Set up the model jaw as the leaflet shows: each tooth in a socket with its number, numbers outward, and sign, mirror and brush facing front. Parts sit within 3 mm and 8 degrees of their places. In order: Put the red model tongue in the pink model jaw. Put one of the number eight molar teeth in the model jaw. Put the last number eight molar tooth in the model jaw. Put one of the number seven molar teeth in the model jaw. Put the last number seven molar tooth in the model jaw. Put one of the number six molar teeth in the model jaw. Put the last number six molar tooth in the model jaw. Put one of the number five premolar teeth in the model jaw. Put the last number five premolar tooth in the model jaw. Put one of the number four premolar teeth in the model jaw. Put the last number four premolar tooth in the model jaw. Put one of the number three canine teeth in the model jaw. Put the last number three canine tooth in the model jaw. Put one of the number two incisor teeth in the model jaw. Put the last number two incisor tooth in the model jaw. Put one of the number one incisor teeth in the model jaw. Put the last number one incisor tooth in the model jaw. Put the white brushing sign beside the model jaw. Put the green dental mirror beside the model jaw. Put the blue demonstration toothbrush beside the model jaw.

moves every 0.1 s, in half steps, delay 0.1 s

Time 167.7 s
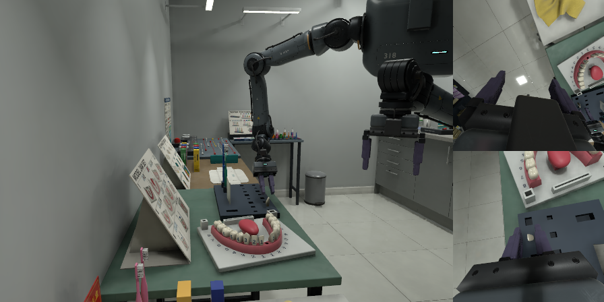C510 R541595541507577436401500489027e533467584 L597542425500600500414500550094e675517458

R502544500e509544488
R500534500500500500473
R498518498
R500508500
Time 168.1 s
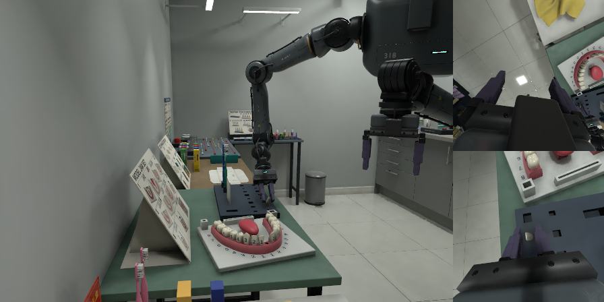C510 R541603540508576436401500489027e535474582 L597542425500600500414500551094e675517458

hold
R500500500
hold
hold
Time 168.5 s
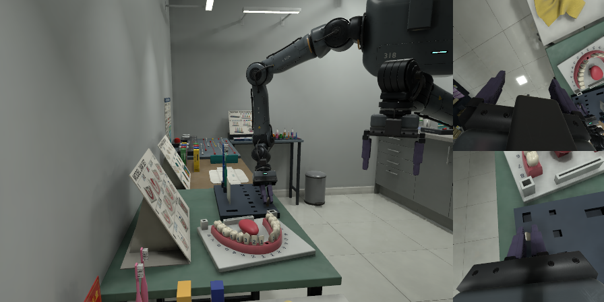C510 R541604540507577436401500489014e535474582 L597542425500600500414500551094e675517458

hold
hold
R500468500
R499438496500502500500
R492440481500508500500
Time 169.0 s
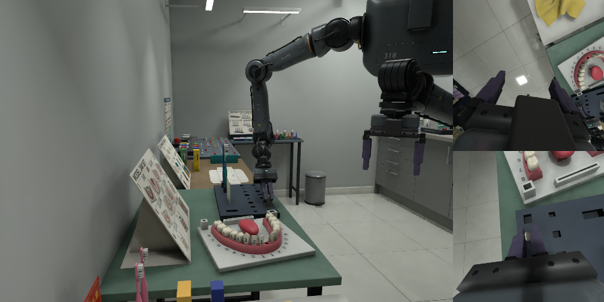C510 R541597540507577436401500490014e533467584 L597542425500600500414500550094e675517458

R488456458498516500500
R482470428498524498500
R475482409500532498500
R471486402500534500500
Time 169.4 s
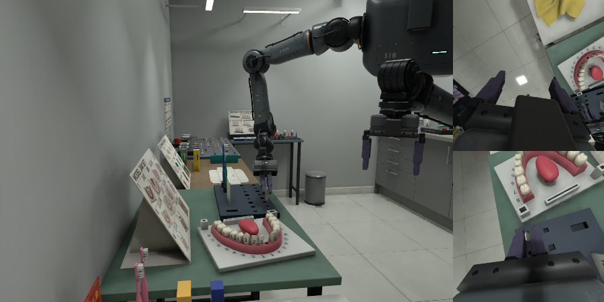C510 R536590526495576436400501508014e531463583 L597542425500600500414500551094e675517458

R474488403500536500500
R472490404500536500500
R471490402500536500500
R473490401500536500500
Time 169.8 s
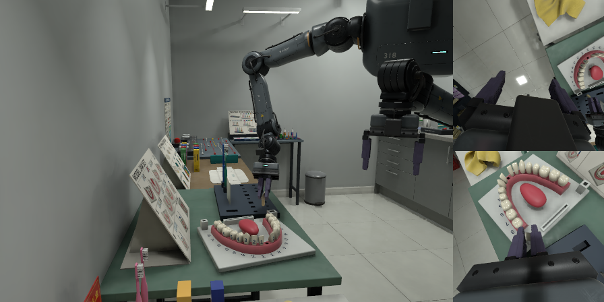C510 R530587504478576439406501535014e531467579 L597542425500600500414500551094e675517458

R474490403500536500500
R474488405500536500500
R476488405500536500500e499542451
R482488404500536500500
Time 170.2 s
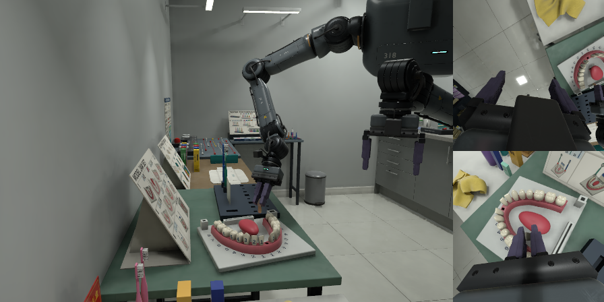C510 R524585482462576447420501560014e530477570 L597542425500600500414500551094e675517458

R486488403500534500500
R499490406500534500500
R511494411500534500500
R520512428500532498500
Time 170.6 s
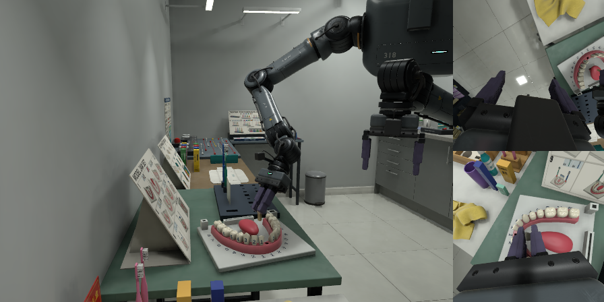C510 R524583461450576459438502579014e534489556 L597542425500600500414500551094e675517458

R519532447500526500500
R512548471500518500500
R506552488500512500500
R502534500500506500500
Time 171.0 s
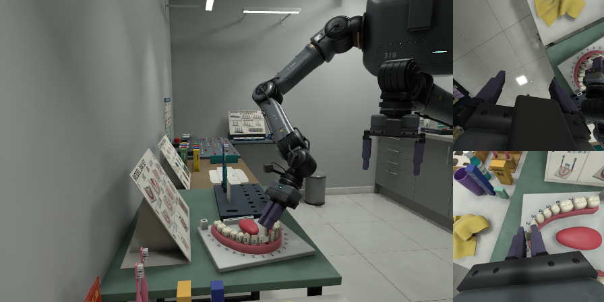C510 R526592453444576468452502587014e541500545 L597542425500600500414500550094e675517458

hold
hold
hold
hold
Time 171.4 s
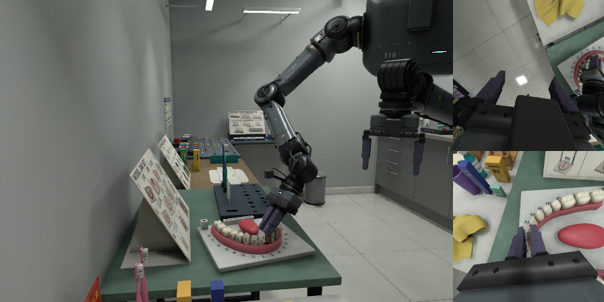C510 R526593453444576468452502588014e541500544 L597542425500600500414500551094e675517458

R498504500
R498510500
R500514500
R500516500
R500510500
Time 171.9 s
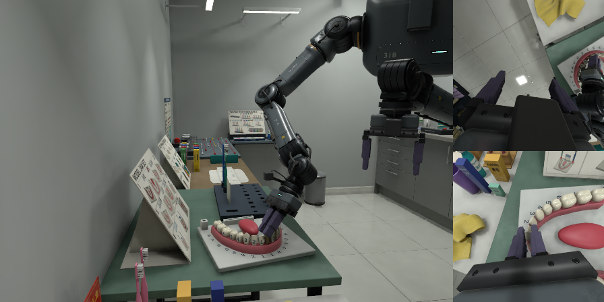C510 R526596454444576468452502588014e542501543 L597542425500600500414500551094e675517458

hold
hold
R500510500
R500518500
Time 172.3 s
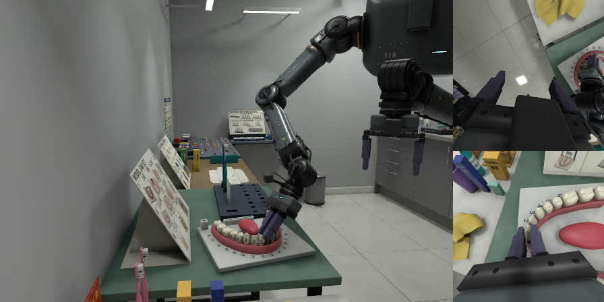C510 R526597454444576468452502588014e542502543 L597542425500600500414500551094e675517458

R500518500
R500516500
R500510500
hold
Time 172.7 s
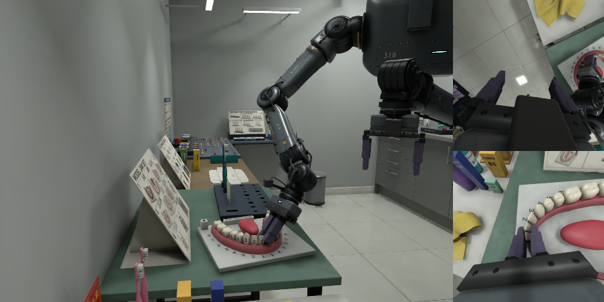C510 R526601454444576468452502588014e544503541 L597542425500600500414500551094e675517458

hold
R500502500500500500514
R500502500500500500513
hold
hold
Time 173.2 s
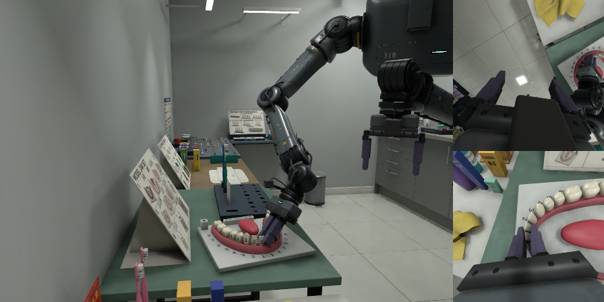C510 R526601453444576468452502588027e544503541 L597542425500600500414500550094e675517458

hold
hold
hold
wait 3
R500470500
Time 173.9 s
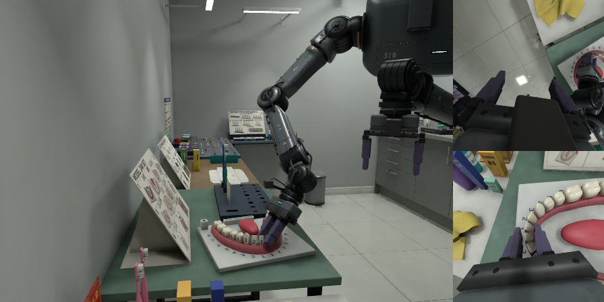C510 R526601454444576468452502588027e544503541 L597542425500600500414500551094e675517458

R500440502500502500500
R497424507499510496500
R499420515496520491500
R499430531495528489500
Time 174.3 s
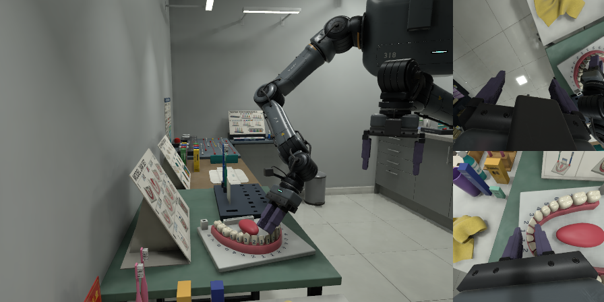C510 R526587455444577470457504590027e540499549 L597542425500600500414500551094e675517458

R497448548495532487505
R498468562493534487500
R498484572493534487500
R497494575495534487500
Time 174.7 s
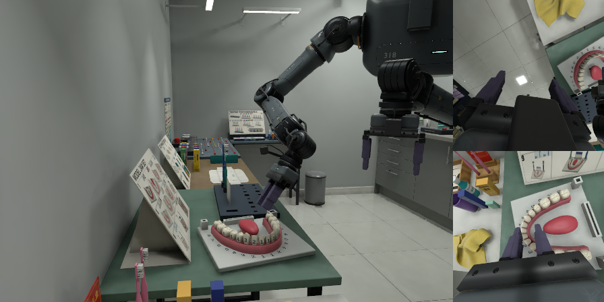C510 R526577466446581480481512597032e544500563 L597542425500600500414500551094e675517458

R495500575495534487500
R492502574495534487500
R490502574495534487500
R488502573493534487500
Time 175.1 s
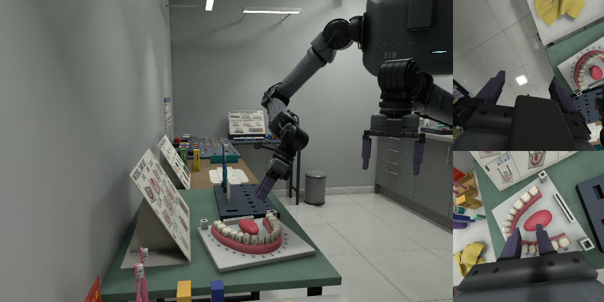C510 R525577483451586489508517598032e556505576 L597542425500600500414500551094e675517458

R483502571493534487500
R482502572495534487500
R479502570495534487500
R477500571495532487500
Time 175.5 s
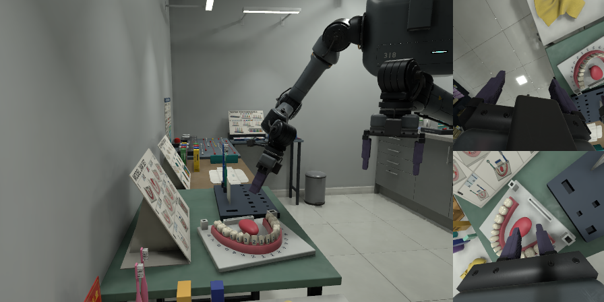C510 R521577499458591497535519592032e574512582 L597542425500600500414500551094e675517458

R477500569495534489500
R476502567493534489500
R474500567493534487500e575542442
R475500569495534487500e564544420
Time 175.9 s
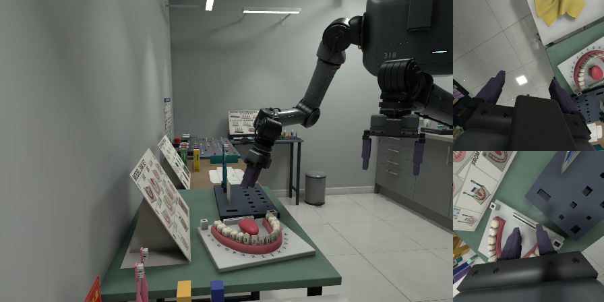C510 R516577515467594502559519578032e592521575 L597542425500600500414500550094e675517458

R478502567495534487500e541534411
R474500567495534487500e521526405
R474498565495534487500e508518402
R476498565495532487500e493512407
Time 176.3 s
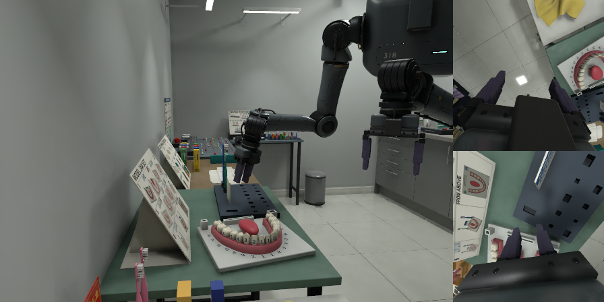C510 R511578531479598504579515559032e599527553 L597542425500600500414500551094e675517458

R476500565495532487500e475504426
R474498565495534489500e461500445
R472496566495534489500e450494462
R472498566495534487500e446492479
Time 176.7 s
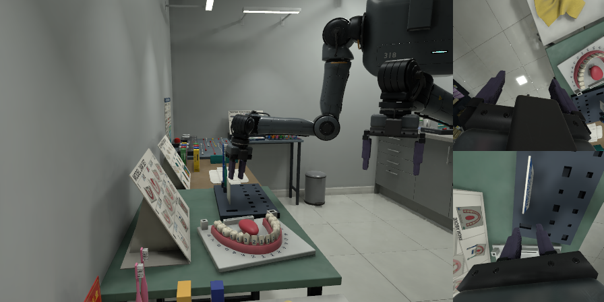C510 R507578546490599503593509536032e591527539 L597542425500600500414500551094e675517458

R473500563495532487500
R476510557498528490500
R479516544498522492500
R489512525
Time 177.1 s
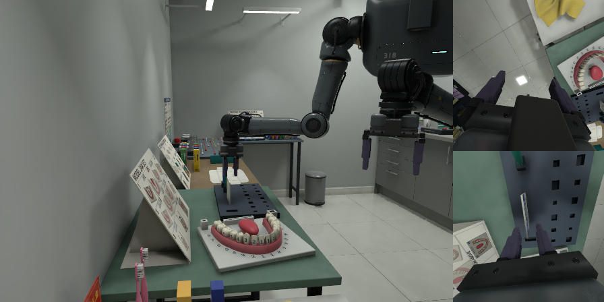C510 R502581559500600500599500514032e582525542 L597542425500600500414500551094e675517458

hold
hold
hold
hold
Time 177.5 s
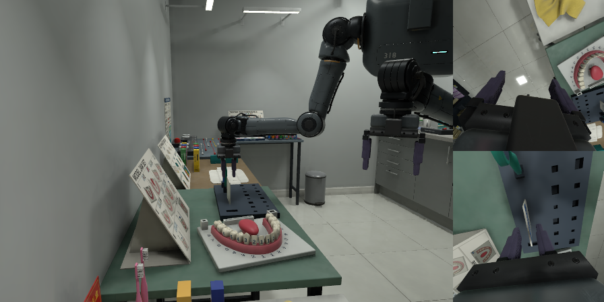C510 R501582561500600500599500512032e581525543 L597542425500600500414500551094e675517458

R500500500500502500500
R498510498
R498528498
R498536500
R498532502500500502500
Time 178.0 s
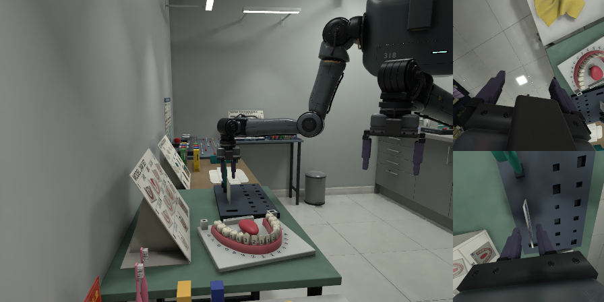C510 R501586561501600500599499511032e582525548 L597542425500600500414500551094e675517458

R498520500500500502468
R500510500
hold
hold
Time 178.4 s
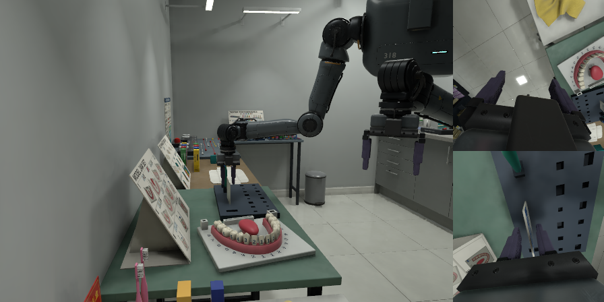C510 R501590561500600500599500511032e583525551 L597542425500600500414500551094e675517458

R500500500
hold
hold
hold
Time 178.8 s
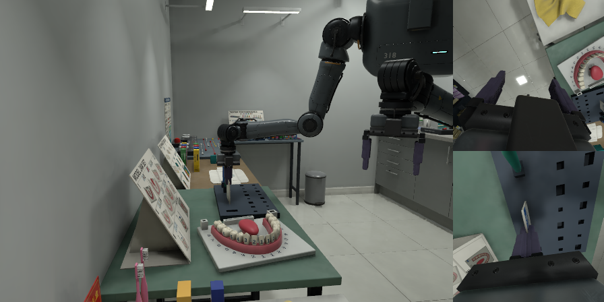C510 R501590561500600500599500511003e583525551 L597542425500600500414500551094e675517458

R498458498
R499422496500502502500
R502432483500512502500
R509460469500522502500
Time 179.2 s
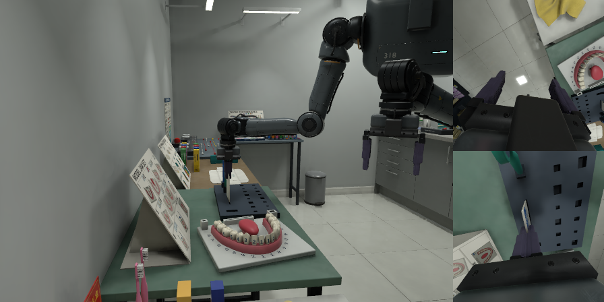C510 R500579560499600500600501509003e581525539 L597542425500600500414500550094e675517458

R511480457501528504500
R509490449501532506500
R508494445501534506500
R510498446501534506500
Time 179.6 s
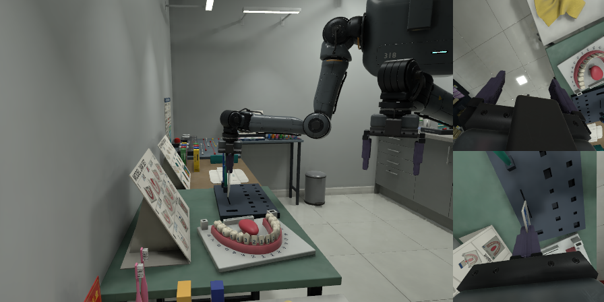C510 R502575550495600502599505486003e588526536 L597542425500600500414500551094e675517458

R510500446501534506500
R510502446501534506500
R510500446501534506500
R508500447499534506500
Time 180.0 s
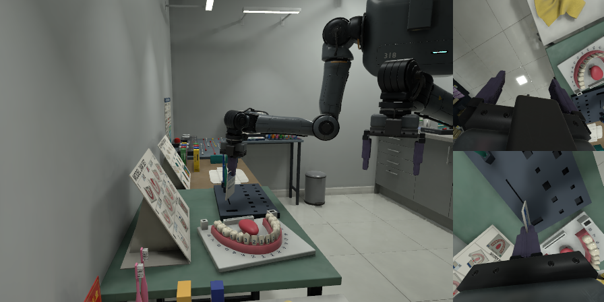C510 R505575538492600505591509460003e595528540 L597542425500600500414500551094e675517458

R508500447499534506500
R510500446501536506500
R510500446501534506500
R508500447499534506500
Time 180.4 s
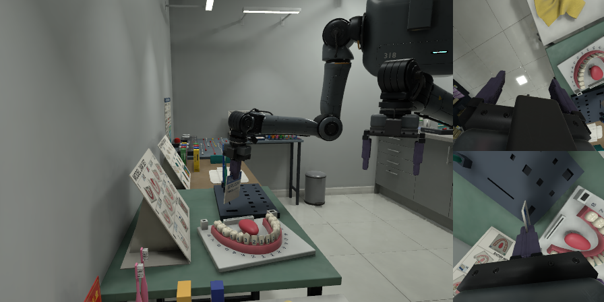C510 R507575526489599509577514437003e597528546 L597542425500600500414500551094e675517458

R508498447499534506500
R510500446501534504500
R511500448501534506500
R510500446501534506500
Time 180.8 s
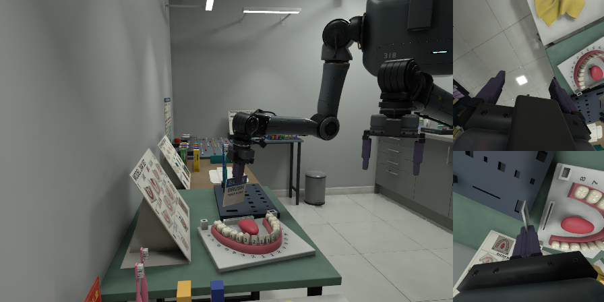C510 R509575513488598513556518419003e593527549 L597542425500600500414500551094e675517458

R510504446501534506500
R509510449499532506500
R508522461499524504500
R505530476500516502500
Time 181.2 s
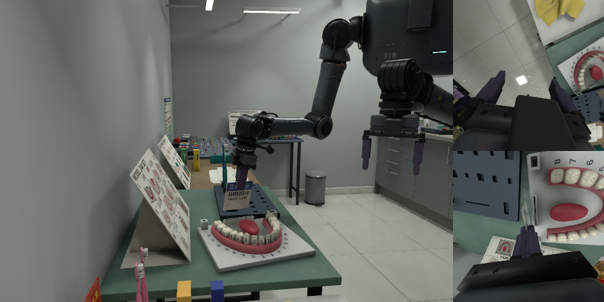C510 R511576502486598517534521408003e587526550 L597542425500600500414500551094e675517458

R502520489
hold
hold
R505506503
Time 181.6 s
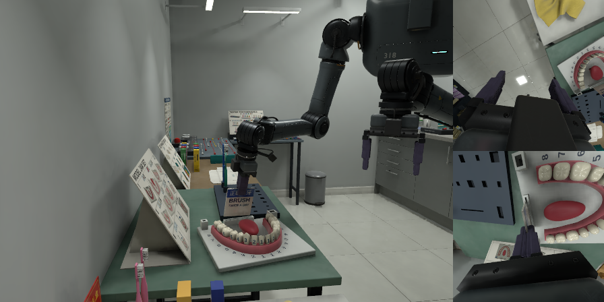C510 R512580500487598518529521407003e586526550 L597542425500600500414500551094e675517458

R507510503
R505510503
R500506500
R500502498
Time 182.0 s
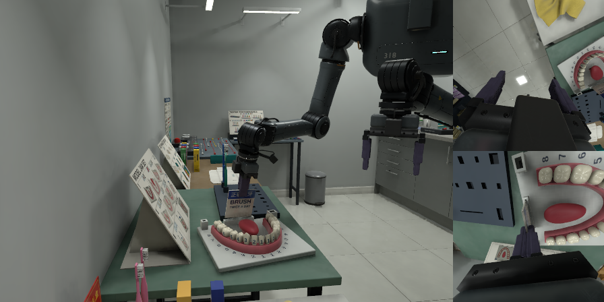C510 R513582501487598518529521407003e587526550 L597542425500600500414500550094e675517458

R501502496498500500500
hold
R502502498498500498500
R502500502491500496500
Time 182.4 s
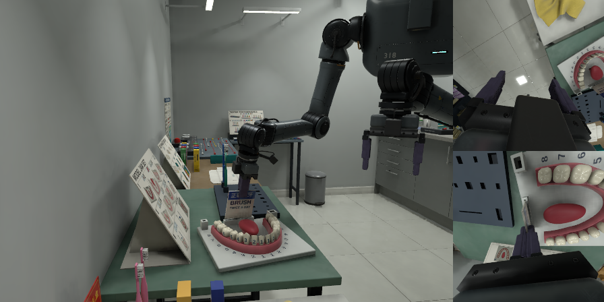C510 R513582500487598517529520407003e587526550 L597542425500600500414500551094e675517458

R502500510487500495500
R503502512484500493500
R498502511488500492500
R494504510491500488500
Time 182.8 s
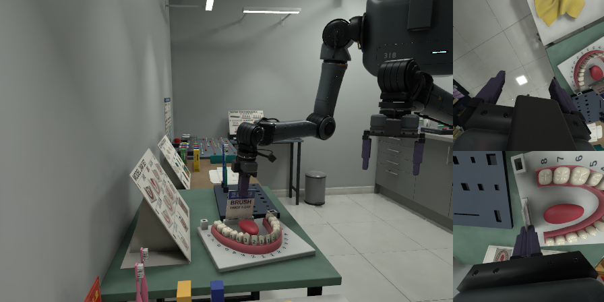C510 R512582502490599508530511405003e593527546 L597542425500600500414500551094e675517458

R493506506494500485500
R493508506493500487500
R495508507492500492500
R499504504493500497500
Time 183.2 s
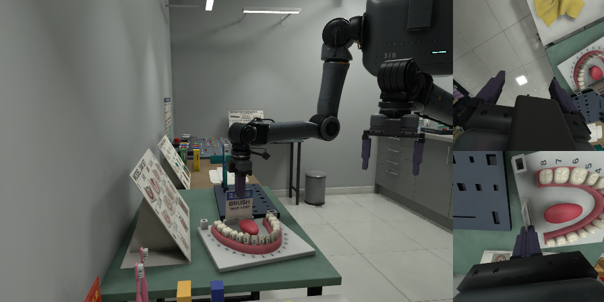C510 R511584504499600502531502405003e593527538 L597542425500600500414500551094e675517458

hold
R500500500
hold
hold
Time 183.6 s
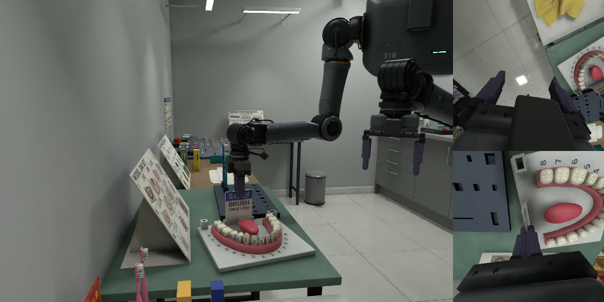C510 R510584504500600500531500405003e594527538 L597542425500600500414500551094e675517458

R500506500
R498512500500500498500
R498514500
R500510500
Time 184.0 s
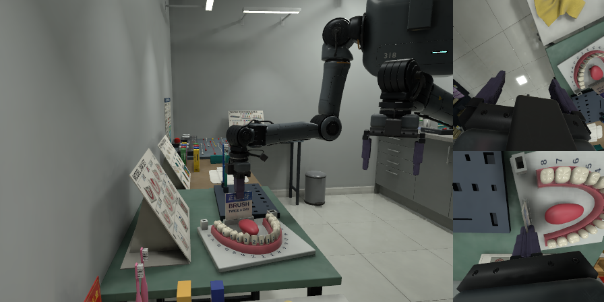C510 R510586504500600500531500405003e593527538 L597542425500600500414500551094e675517458

hold
R500502500
hold
hold
R500502502500500500527
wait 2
R502502500
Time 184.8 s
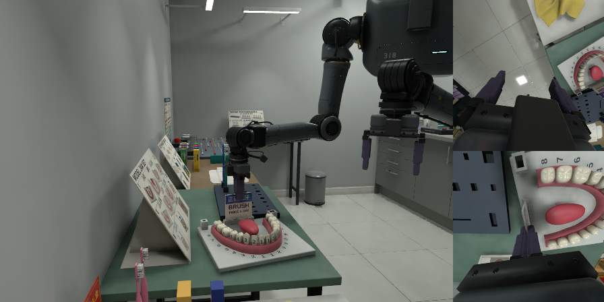C510 R510587504500600500531500405003e593527538 L597542425500600500414500550094e675517458

hold
hold
hold
hold
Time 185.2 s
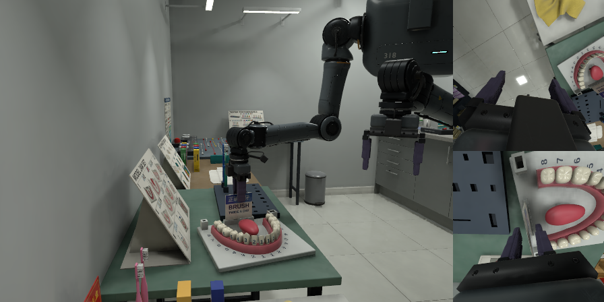C510 R510587504500600500531500405030e593527538 L597542425500600500414500551094e675517458

hold
hold
R500496500 L500496500
R500482500e498482498 L500482500e500482500
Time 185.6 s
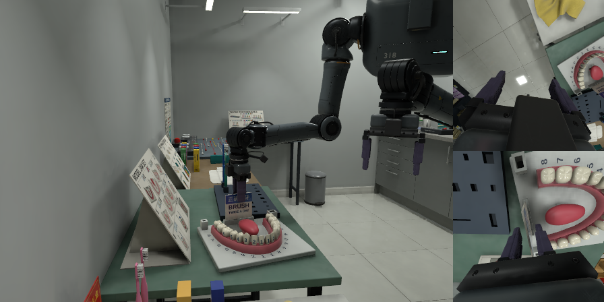C510 R510587504500600500531500405030e593527538 L597542425500600500414500551094e675517458

R500466500e498464498 L500466500e500464500
R498454498e500456498 L498454500e500456500
R500450500e502458498 L500450500e498458498
R500452500e502460498 L500452500e498458498
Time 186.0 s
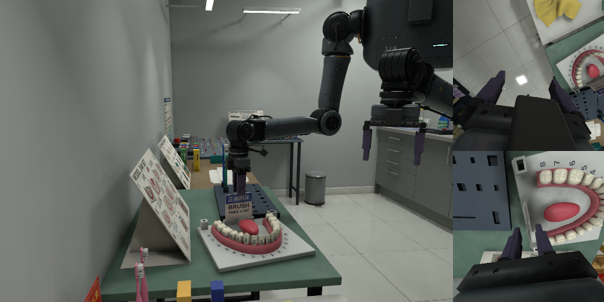C510 R510578504500600500531500405030e593519538 L597533425500600500414500551094e674508458

R500458500e500460500 L500460500e500460500
R500466500e498460502 L500468500e502462502
R500480500e497464505 L500478500e503468503
hold
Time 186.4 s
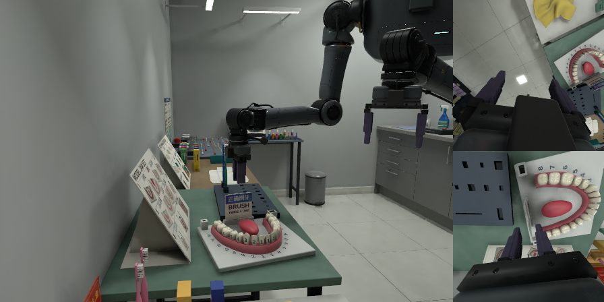C510 R510570504500600500531500405030e593510538 L597525425500600500414500551094e675500458

hold
hold
hold
hold
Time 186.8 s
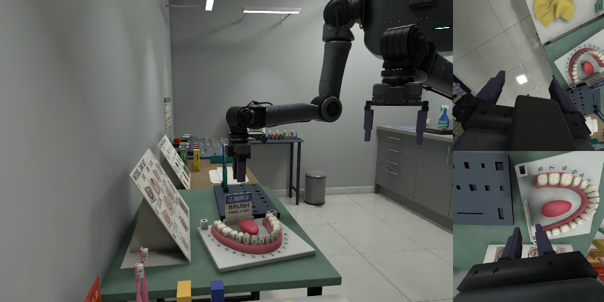C510 R510569504500600500531500405030e593510538 L597524425500600500414500551094e675499458

R496494526500510500496 L500500500
R491490551500520500500
R492490563500528500500
R491490561500534500500
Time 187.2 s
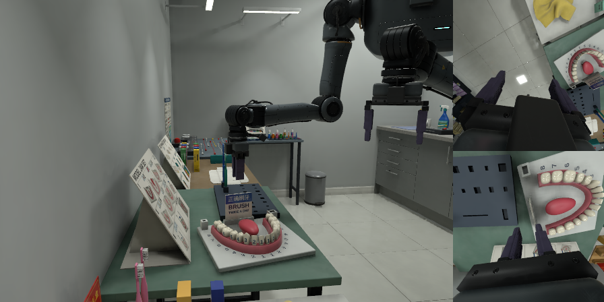C510 R509568512500600500521500402030e595510539 L597524425500600500414500551094e675499458

R491490559500536500500
R491488559500538500500
R491488559502538500500
R491490558502536500500
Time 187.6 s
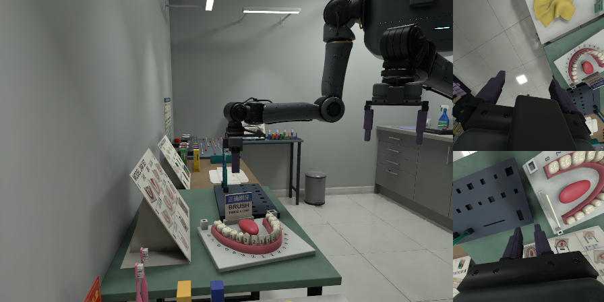C510 R507566525500600499492499400026e596510540 L597524425500600500414500551094e675499458

R489490560500536502500
R491490559500538502500
R491488559500538500500
R489488558500536500500
